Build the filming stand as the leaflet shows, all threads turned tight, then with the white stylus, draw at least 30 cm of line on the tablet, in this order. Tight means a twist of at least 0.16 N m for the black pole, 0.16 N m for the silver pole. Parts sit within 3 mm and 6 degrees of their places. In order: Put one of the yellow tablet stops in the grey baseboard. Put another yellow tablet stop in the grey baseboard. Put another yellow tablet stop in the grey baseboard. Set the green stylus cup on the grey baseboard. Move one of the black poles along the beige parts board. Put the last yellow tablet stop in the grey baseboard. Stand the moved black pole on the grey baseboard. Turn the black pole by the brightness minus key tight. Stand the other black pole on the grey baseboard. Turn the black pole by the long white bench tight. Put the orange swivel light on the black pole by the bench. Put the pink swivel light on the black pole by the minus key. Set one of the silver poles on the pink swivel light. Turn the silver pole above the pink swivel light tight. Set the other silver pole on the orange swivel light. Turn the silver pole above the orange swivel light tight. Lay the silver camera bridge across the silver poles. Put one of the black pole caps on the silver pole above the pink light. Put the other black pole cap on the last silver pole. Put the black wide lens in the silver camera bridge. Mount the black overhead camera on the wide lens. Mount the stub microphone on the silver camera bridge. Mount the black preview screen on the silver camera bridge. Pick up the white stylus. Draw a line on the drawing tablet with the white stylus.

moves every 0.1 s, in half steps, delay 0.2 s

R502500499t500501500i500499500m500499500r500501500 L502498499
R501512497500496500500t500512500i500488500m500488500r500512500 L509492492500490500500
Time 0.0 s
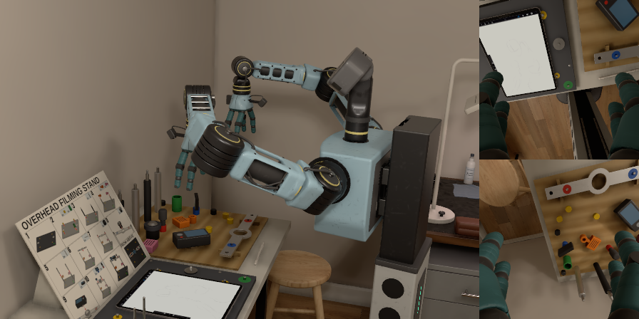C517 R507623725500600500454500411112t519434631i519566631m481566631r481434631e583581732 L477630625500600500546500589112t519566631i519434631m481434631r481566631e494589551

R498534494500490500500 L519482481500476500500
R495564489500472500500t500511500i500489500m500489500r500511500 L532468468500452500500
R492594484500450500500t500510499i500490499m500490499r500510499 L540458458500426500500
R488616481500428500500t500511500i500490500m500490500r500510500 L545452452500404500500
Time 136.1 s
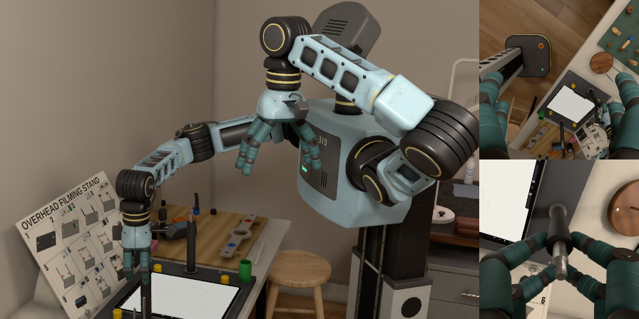C517 R449665551501600498508498400017t519484630i519517630m481506626r481496626e477605623 L522578497500600500405500469112t519566631i519434631m481434631r481566631e578554456

R502504496504468502500t500499500i500501500m500501500r500499500
R504504495502452503500t500497500i500503500m500503500r500497500
R506504491501420502500t500496500i500505500m500504500r500495500
R509502487498392501500t500491500i500509500m500513502r500485502
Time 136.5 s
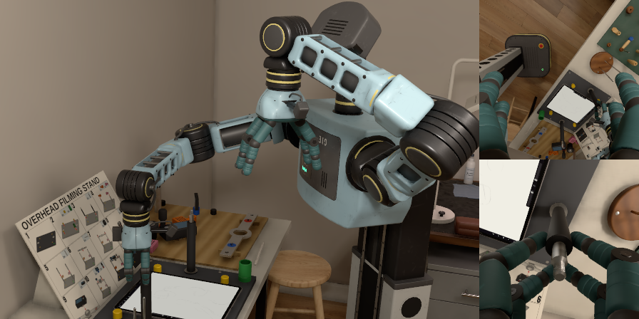C517 R449665550501600500516499401019t519482630i519518630m481507627r481495627e477605622 L522578497500600500405500469112t519566631i519434631m481434631r481566631e578554456

R515498486498372501500t499491501m500515504r500484504
R517498486498366501500t499495501i500504501m500514504r500485504
R521498492500364500500t500499501
R520500494500366500500m500505501r500495501
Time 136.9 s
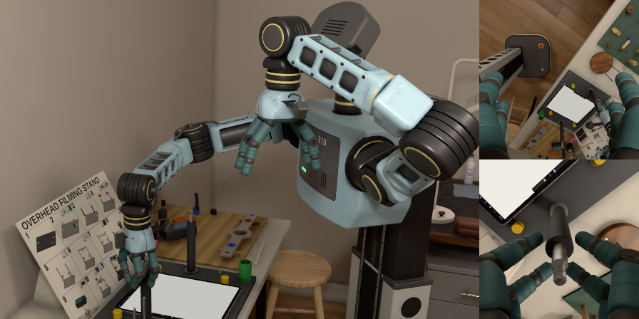C517 R450666548500600500567500426035t519474630i519526631m481517628r481484628e477604620 L521578497500600500405500469112t519566631i519434631m481434631r481566631e578554456

R521498499500366500500t500501500r500497500
R523498502500364500500r500498500
R523498509500364500500
R522500512500364500500m500501500
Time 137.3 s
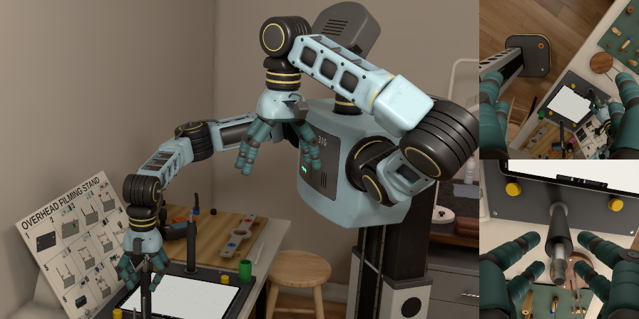C517 R453666546500600500600500498037t519473631i519527632m481525631r481475631e476603619 L522578497500600500405500469112t519566631i519434631m481434631r481566631e578554456

R518500517498364501500
R515500519498364501500
R511498521500364500500
R508498523500366500500
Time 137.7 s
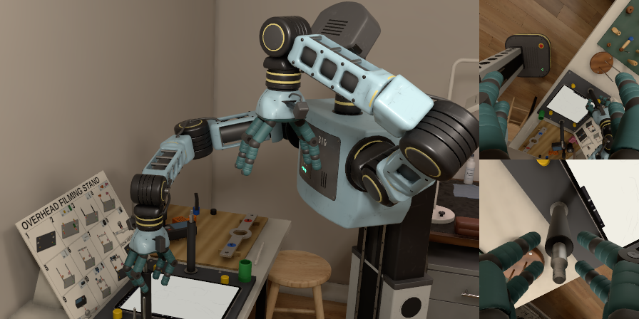C517 R457666548500600500569500572037t518473631i519527632m481526631r481474631e476602622 L522578497500600500405500469112t519566631i519434631m481434631r481566631e578554456

R503500524500366500500
R499500524500366500500
R493498523500364500500
R490498521500364500500
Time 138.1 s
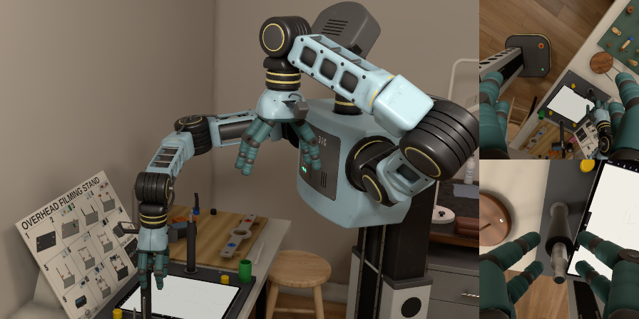C517 R458666551500600500494500600037t518473631i519527632m481526631r481474631e475600626 L522578497500600500405500469112t519566631i519434631m481434631r481566631e578554456

R486498516500364500500
R484500512500364500500
R480500510500364500500
R481500507500372500500
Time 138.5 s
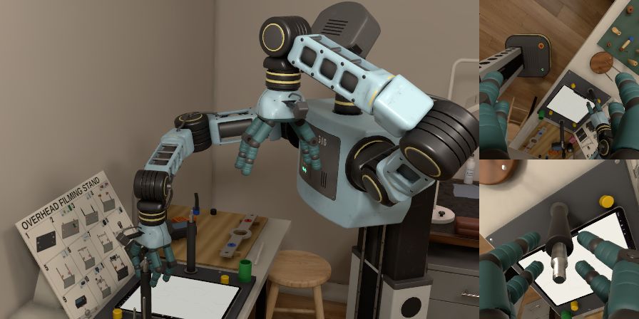C517 R457666555500600500423500564037t518473631i519527632m481526631r481474631e475599628 L521578497500600500405500469112t519566631i519434631m481434631r481566631e578554456

R487498506500410500500
R495498503
hold
hold
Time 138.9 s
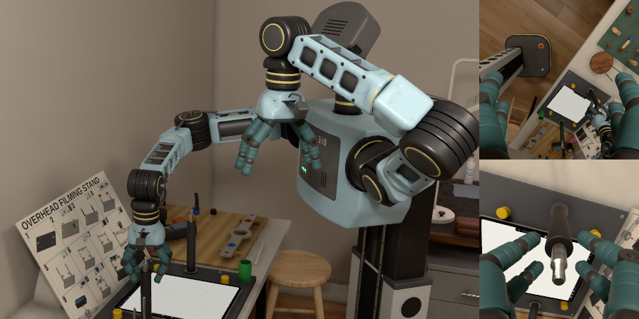C517 R453666556500600500400500495037t518473631i519527632m481526631r481474631e475598628 L521578497500600500405500469112t519566631i519434631m481434631r481566631e578554456

hold
R501498502t500506500i500493499m500495500r500505500
R500498500498500501500t500512500i500487499m500489500r500511500
R500498500498502501500t500512500m500489500r500511500
R503498501498510501500t500502499i500495499m500496499r500504499
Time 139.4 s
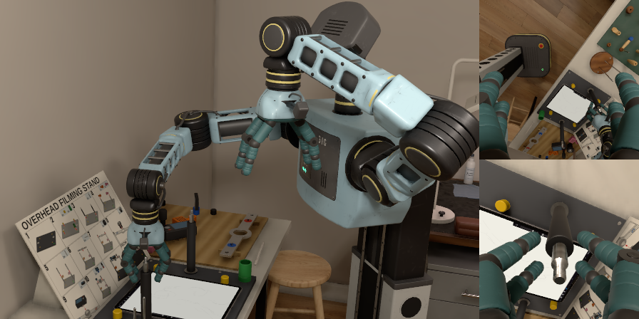C517 R453666556500600500401500489035t518475631i519526631m481526631r481475631e475598628 L522578497500600500405500469112t519566631i519434631m481434631r481566631e578554456

R506498501500526500500t500511495i500482492m500484493r500516493
R508500502500546500500t500522488i500467481m500471483r500529483e500496500
R514498500500578500500t500528485i500460473m500464476r500536476
R519498497500608500500m500474482r500525482
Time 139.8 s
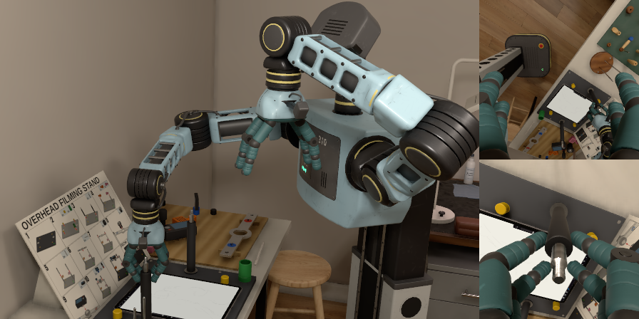C517 R453666556500600499400500495020t518482631i519518631m481515630r481485630e475598628 L522578497500600500405500469112t519566631i519434631m481434631r481566631e578554456

R522498493500628500500t500528486i500459473m500474483r500525483
R520498490500634500500
R517498486498636501500
R514498484498636501500
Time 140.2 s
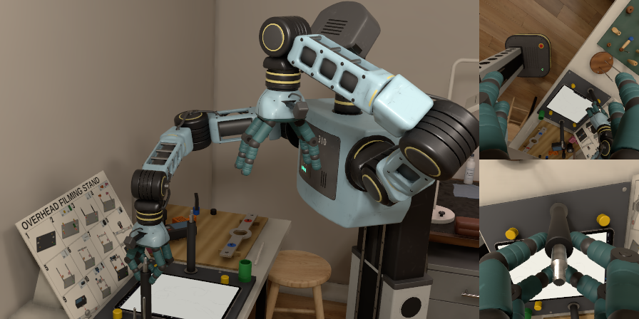C517 R455666555500600500408500540017t518483630i519517630m481505625r481495625e475598628 L521578497500600500405500469112t519566631i519434631m481434631r481566631e578554456

R510498482497638499500
R506498480497638499500
R502498480499636498500
R497498481500636500500
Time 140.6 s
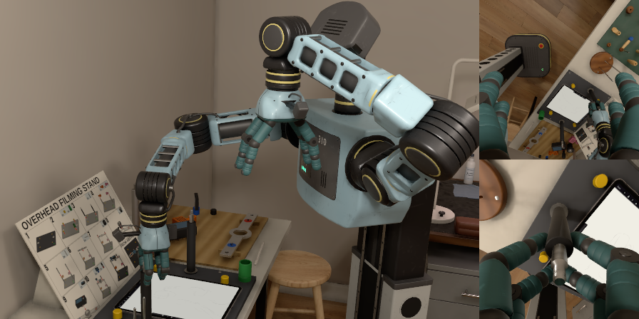C517 R458666552499600500477500597017t518484630i519517630m481505626r481495626e475599626 L521578497500600500405500469112t519566631i519434631m481434631r481566631e578554456

R493498481500636500500
R489498483498636501500
R485498488498636501500
R484498489498636501500
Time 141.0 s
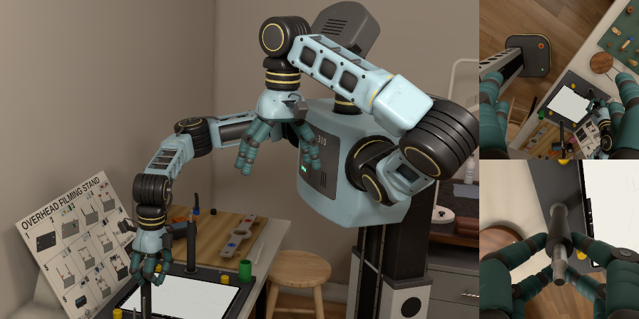C517 R457666549500600500556500583017t518484630i519517630m481505626r481495626e476601622 L521578497500600500405500469112t519566631i519434631m481434631r481566631e578554456

R482498495498638501500
R480498498498638501500
R481498503500636500500
R481498507500636500500e501500497
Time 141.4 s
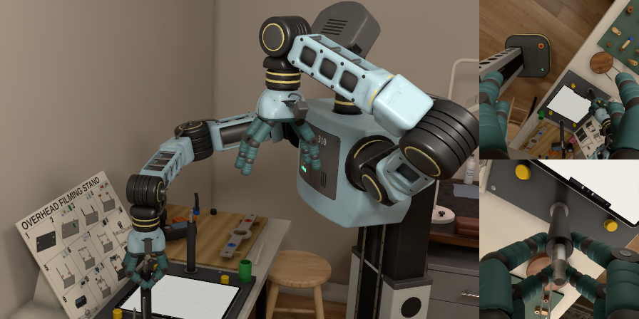C517 R454666547500600500599500515017t518484630i519517630m481505626r481495626e476603620 L521578497500600500405500469112t519566631i519434631m481434631r481566631e578554456

R483498511500636500500
R485498514498636501500
R490498518498636501500
R493498519500630500500
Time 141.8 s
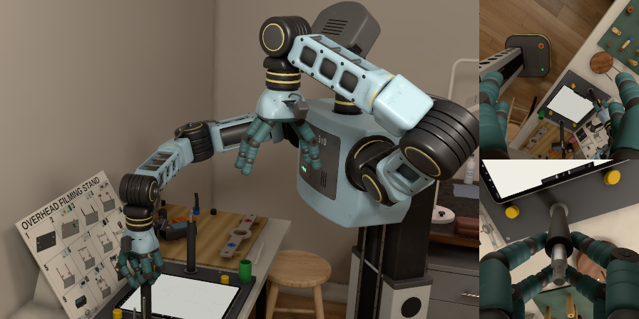C517 R451666548500600500578500437017t518483630i519517630m481505626r481495626e477603619 L521578497500600500405500469112t519566631i519434631m481434631r481566631e578554456

R495498515500592500500
hold
hold
hold
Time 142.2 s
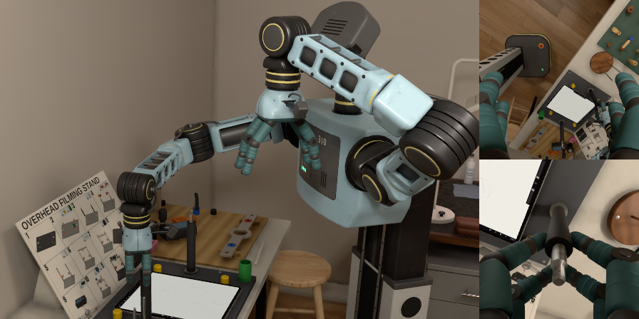C517 R449666550500600500520500402017t518483630i519516630m481505626r481495626e477605622 L521578497500600500405500469112t519566631i519434631m481434631r481566631e578554456

hold
R500498500500494500500t500521490i500467481m500480487r500520487
R501498497500484500500t500508497i500488495m500493496r500507496
R501498494500468500500t500499500i500501500m500501500r500499500
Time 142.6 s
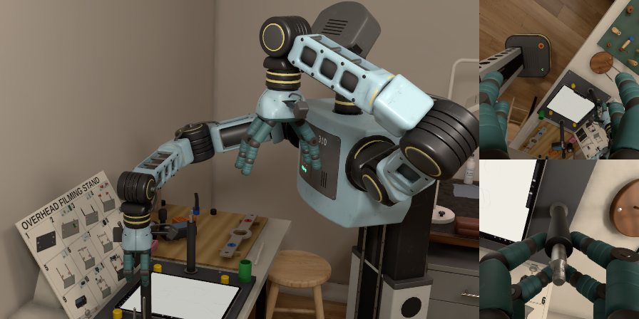C517 R449666551500600500508500400017t518483630i519517630m481505626r481495626e477605622 L522578497500600500405500469112t519566631i519434631m481434631r481566631e578554456

R503498493500450500500t500497500i500503500m500503500r500497500
R505498490500420500500t500496500i500505500m500505500r500495500
R510498486501392502500t500492500i500509500m500514503r500487503
R515498486501372502500t500491501m500515504r500485504
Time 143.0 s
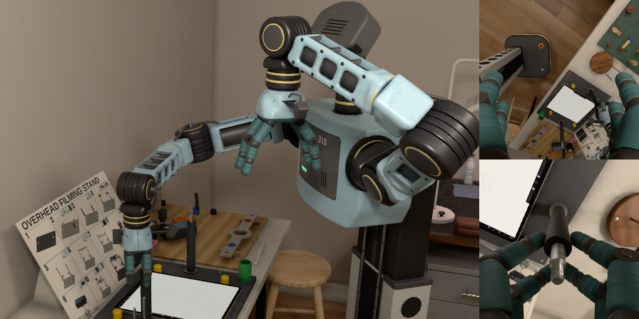C517 R449666550500600500528500404023t518480630i519519630m481507626r481492626e477605621 L521578497500600500405500469112t519566631i519434631m481434631r481566631e578554456

R519498488500366500500t500496501i500505501m500514504r500486504
R521498492500364500500m500509502
R521498496500364500500m500506501r500495501
R522498500500364500500r500497501
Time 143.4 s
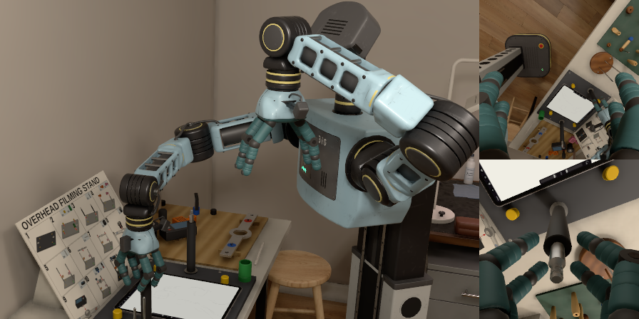C517 R451666547500600500586500449038t518472631i519526631m481522630r481478630e477603619 L522578497500600500405500469112t519566631i519434631m481434631r481566631e578554456

R522500505500364500500
R521500508500366500500
R520500513500366500500r500499500
R518498517500366500500
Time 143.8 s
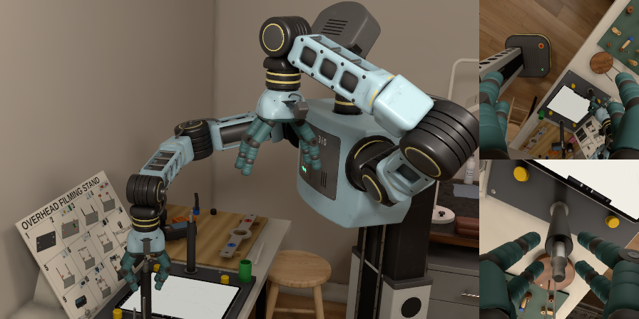C517 R455666546500600500596500529037t518473631i519527631m481526631r481474631e476602620 L521578497500600500405500469112t519566631i519434631m481434631r481566631e578554456

R515498519500364500500
R511498521500364500500
R506500525500364500500
R503500524500364500500
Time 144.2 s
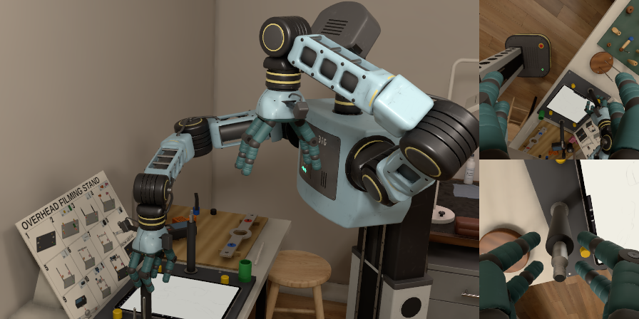C517 R458666549500600500544500590037t518473631i519527631m481526631r481474631e476601623 L522578497500600500405500469112t519566631i519434631m481434631r481566631e578554456

R498500523500364500500
R492498521500364500500
R490498521500364500500
R486498519501366502500
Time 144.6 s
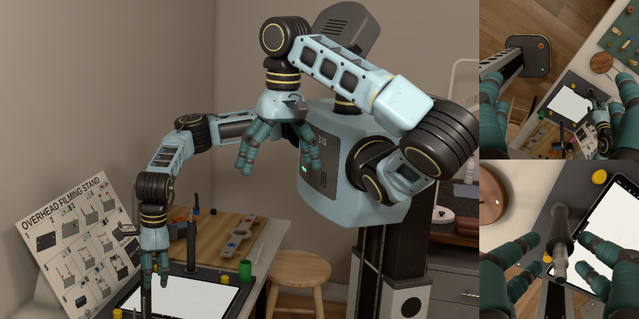C517 R458666553500600500464500593037t518473631i519527631m481526631r481474631e475599626 L522578497500600500405500469112t519566631i519434631m481434631r481566631e578554456

R485500514501366502500
R482500509500364500500
R481498507500372500500
R486498504500410500500
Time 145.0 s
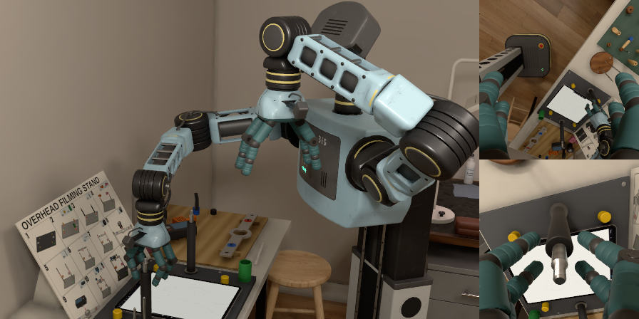C517 R456666555499600500412500547037t518473631i519527631m481526631r481474631e475598628 L521578497500600500405500469112t519566631i519434631m481434631r481566631e578554456

R493498504500454500500
hold
R501498502
hold
